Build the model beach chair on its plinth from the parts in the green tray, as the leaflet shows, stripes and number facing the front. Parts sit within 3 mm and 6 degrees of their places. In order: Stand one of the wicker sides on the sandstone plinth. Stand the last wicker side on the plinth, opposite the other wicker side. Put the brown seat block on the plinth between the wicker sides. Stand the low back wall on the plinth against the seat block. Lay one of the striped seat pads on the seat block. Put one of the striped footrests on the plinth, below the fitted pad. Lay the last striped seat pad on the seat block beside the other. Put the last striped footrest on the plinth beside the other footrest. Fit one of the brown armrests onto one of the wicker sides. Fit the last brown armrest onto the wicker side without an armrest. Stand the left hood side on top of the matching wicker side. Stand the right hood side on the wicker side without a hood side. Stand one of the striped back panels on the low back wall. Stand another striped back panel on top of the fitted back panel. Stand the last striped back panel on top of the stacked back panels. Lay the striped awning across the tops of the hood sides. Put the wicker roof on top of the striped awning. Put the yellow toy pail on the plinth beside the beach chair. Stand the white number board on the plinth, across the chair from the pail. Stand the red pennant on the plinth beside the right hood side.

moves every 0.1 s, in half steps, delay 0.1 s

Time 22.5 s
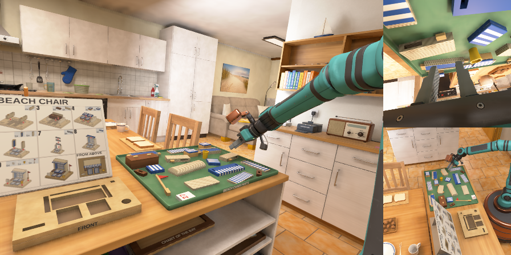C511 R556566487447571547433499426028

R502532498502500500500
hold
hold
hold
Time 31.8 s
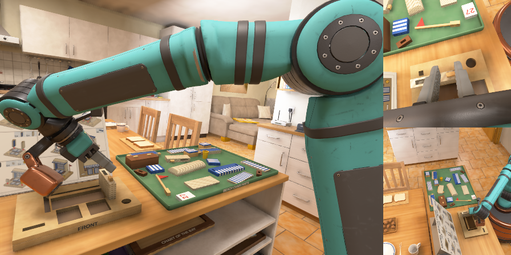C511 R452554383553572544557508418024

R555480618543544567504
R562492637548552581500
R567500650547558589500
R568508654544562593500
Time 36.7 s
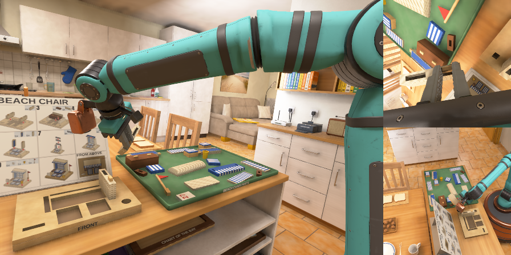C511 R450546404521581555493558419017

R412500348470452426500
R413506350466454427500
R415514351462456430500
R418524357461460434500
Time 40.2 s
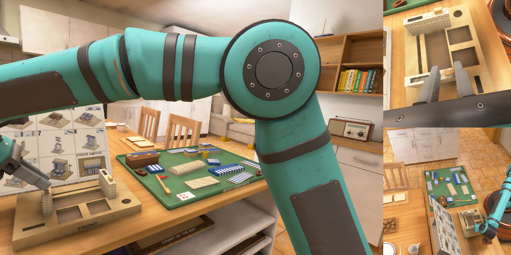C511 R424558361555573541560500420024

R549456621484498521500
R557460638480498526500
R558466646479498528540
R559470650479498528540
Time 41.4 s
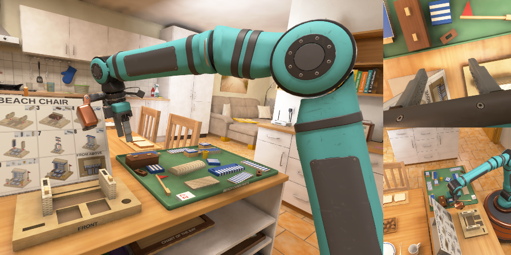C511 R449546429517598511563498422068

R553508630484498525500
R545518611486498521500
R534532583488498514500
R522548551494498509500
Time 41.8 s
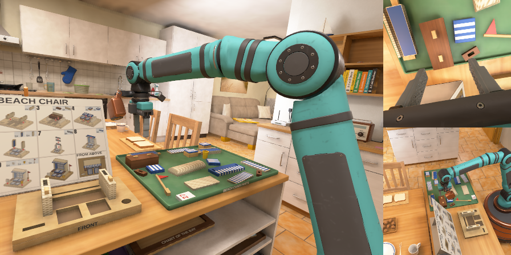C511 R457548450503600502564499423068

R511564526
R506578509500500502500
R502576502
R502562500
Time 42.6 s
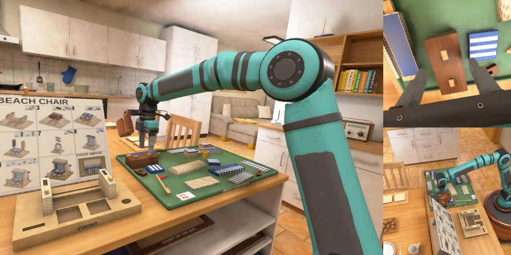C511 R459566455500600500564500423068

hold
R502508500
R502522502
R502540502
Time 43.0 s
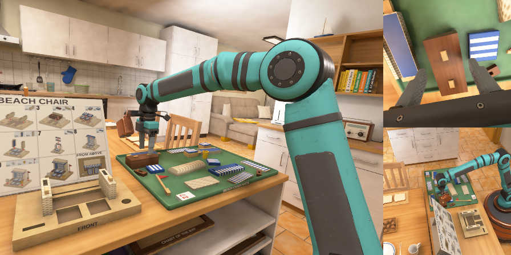C511 R459568455500600500564500423068

R502550502
R502546500
R502532500
R504518497
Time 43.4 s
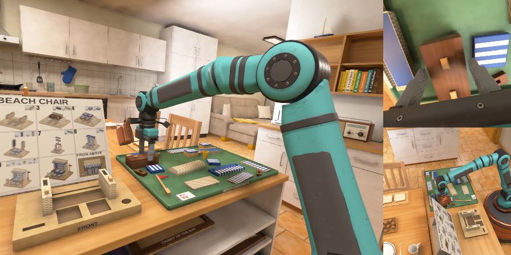C511 R459575456500600500564500423068

R502508498500500500460
R502502498500500500460
R502498500500500500460
R502498500500500500490
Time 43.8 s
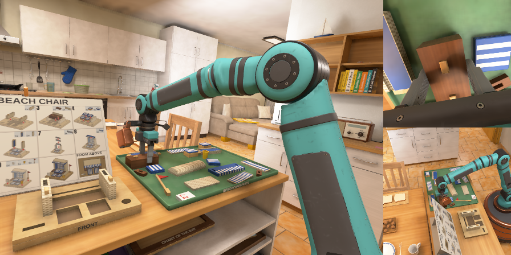C511 R459576455500600500564500423057

R502496500500500500490
R502482498500500500490
R505464493
R514436475
R525416448
R534406410500502502500
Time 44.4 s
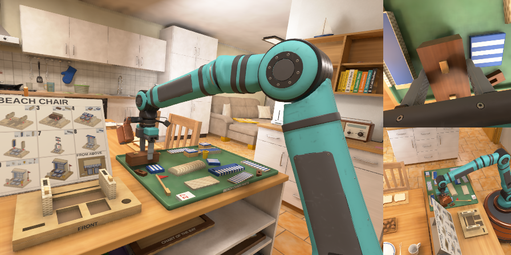C511 R461567451500600500564500423057

R538408379
R533416353
R524424339500502500500
R505434332
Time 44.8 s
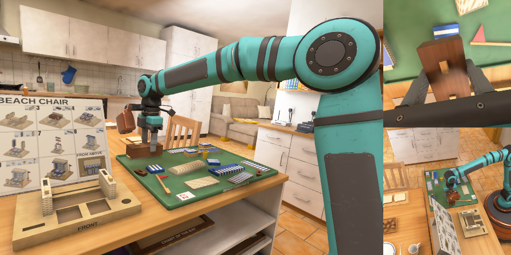C511 R466556431500600501563501422057

R486442330498502500500
R462452332498502500500
R442460334
R421468342498502500500
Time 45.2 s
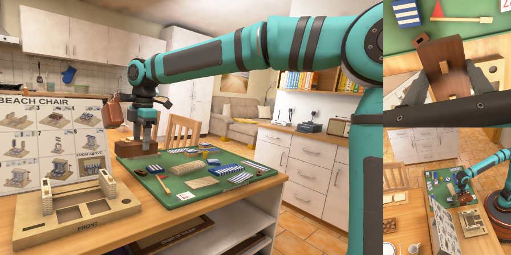C511 R461548405500600501562501422057

R405476353498502500500
R395486373
R394498394498502500500
R408512422
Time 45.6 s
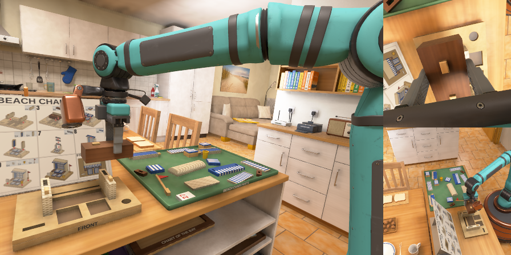C511 R446545383500600501561500421057

R428528444
R455546468
R479562484
R493558495
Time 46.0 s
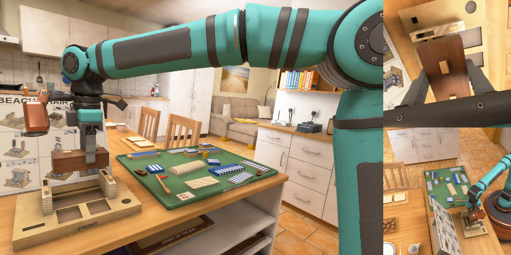C511 R436552376500600500561500421057

R500544498
R500526498
hold
hold
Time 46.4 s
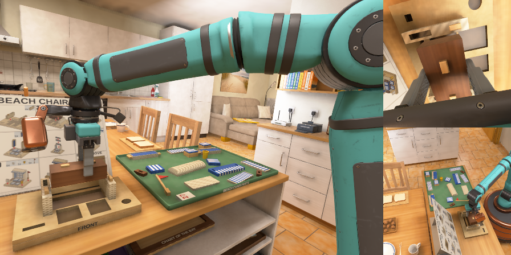C511 R436558376500600500561500421057

R502498500
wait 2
R502498500
R504502499
R504506499
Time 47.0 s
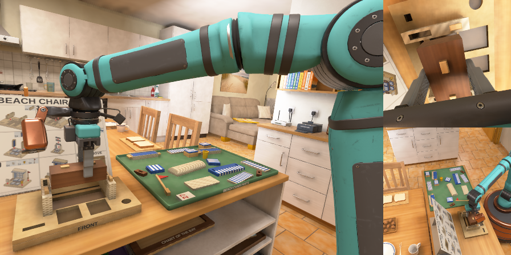C511 R436559376500600500561500421057

R504508499
R502510500
R502510498
R502512498
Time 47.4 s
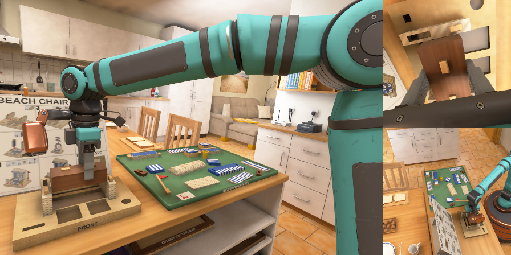C511 R436561376500600500561500421057

R502510498
R502512500
R502510500
R502512500
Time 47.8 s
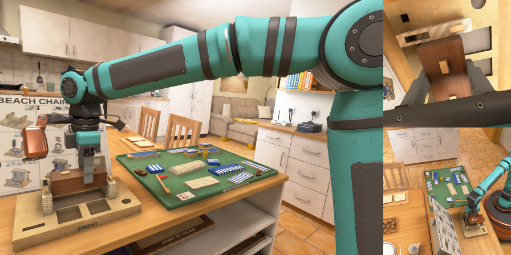C511 R436563376500600500561500421057

R504510497
R504512497
R504512497
R502512500
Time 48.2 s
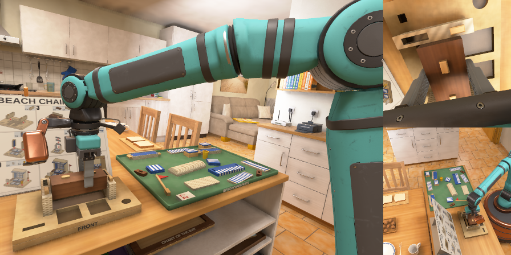C511 R436566376500600500561500421057

R502510500
R502510500
R502510498
R502512498
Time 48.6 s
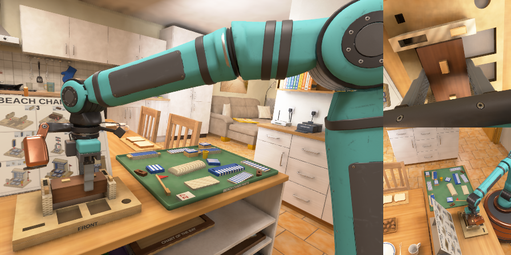C511 R436568376500600500561500421057

R502512498
R502512500
R502510500
R502510500
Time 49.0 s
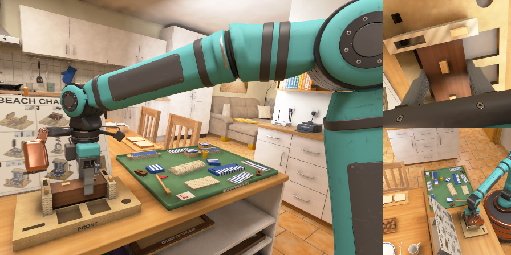C511 R436571376500600500561500421057

R502512498
R502512498
R502512498
hold
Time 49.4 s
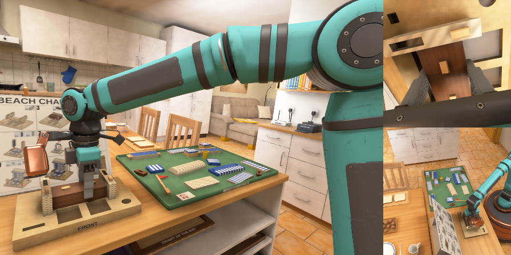C511 R436573376500600500561500421057

hold
hold
R502500500500500500510
R502498500500500500507
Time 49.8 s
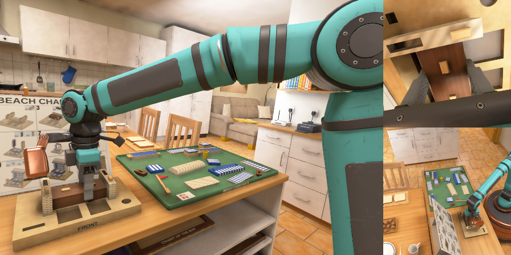C511 R436574376500600500561500421066

hold
R502484498
R502468498
R502444498
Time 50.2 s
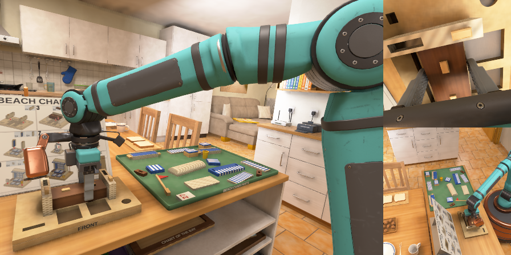C511 R436573376500600500561500421064

R504424499
R516420507
R534428516
R567448534
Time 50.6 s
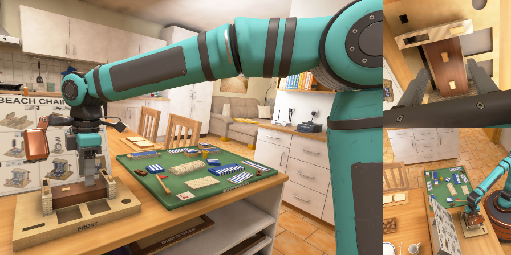C511 R438561377500600500561500421064

R599464550
R628478565
R644490575
R653500579
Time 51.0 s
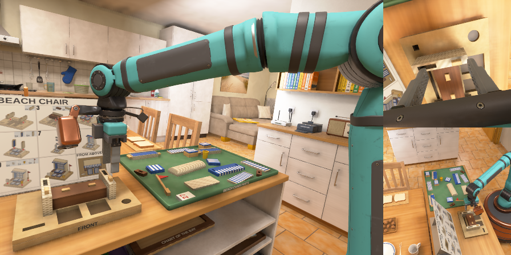C511 R455557387500600500561500421064

R656508581
R658514580
R656518581
R656524581502502500500
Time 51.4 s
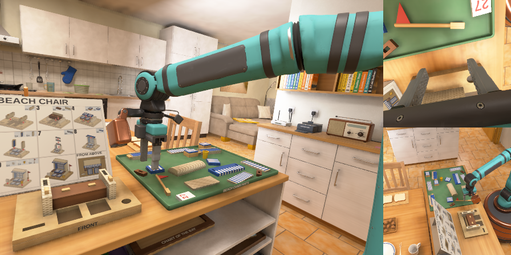C511 R480559400500600499561500421064

R656528581
R649534578
R642536571
R622540563
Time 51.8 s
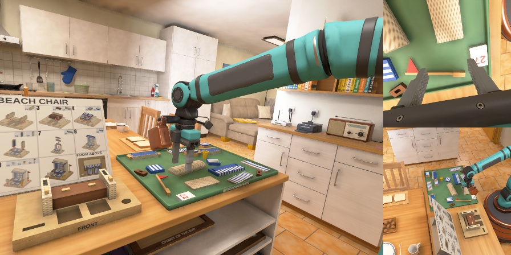C511 R503564413499600500561500420064

R599540550
R570538536
R545534522
R525524512
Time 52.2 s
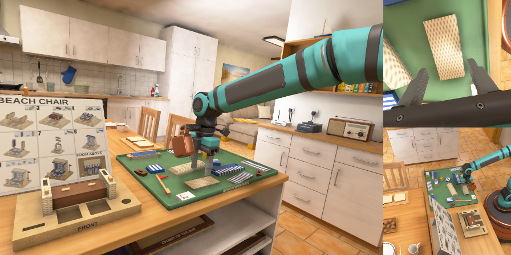C511 R517571420499600500560500420064

hold
hold
hold
hold
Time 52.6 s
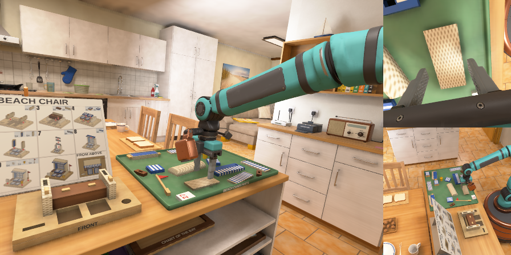C511 R518572421500600500560500420064

R500508498500502500500
R499520496
R499534496500504500500
R501540496
R502536498
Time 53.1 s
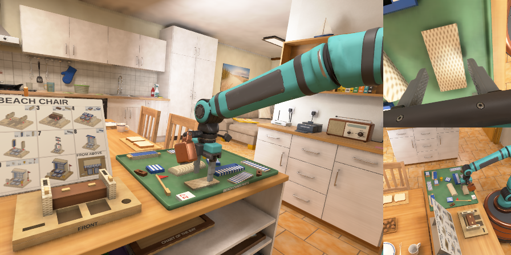C511 R518576420500600500559500419064

R502526498
R502516500
R502506500500500500460
R502502500500500500460
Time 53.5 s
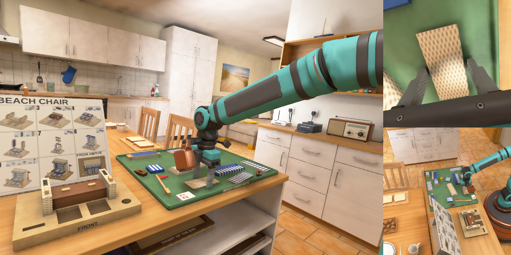C511 R518581420500600500559500419064

R502500498500500500460
R502498498500500500490
R502496498500500500490
R502484498500500500490
R499470496500502500500
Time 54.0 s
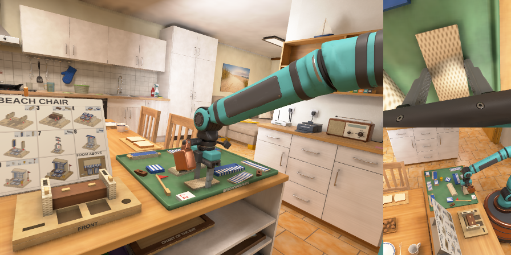C511 R518581420500600500559500419054

R493454483500514500500
R485446466500532500500
R470446440500556500500
R457452421500578502500
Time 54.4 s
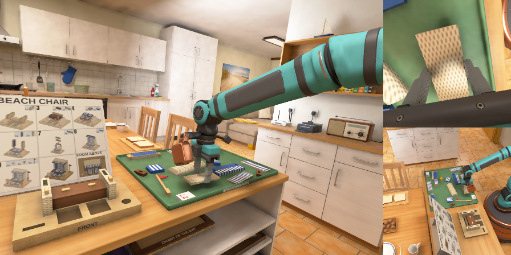C511 R516573416500600500546500411054

R444460407500596502500
R436466400500608502500
R430474399500612502500
R426480400498614502500
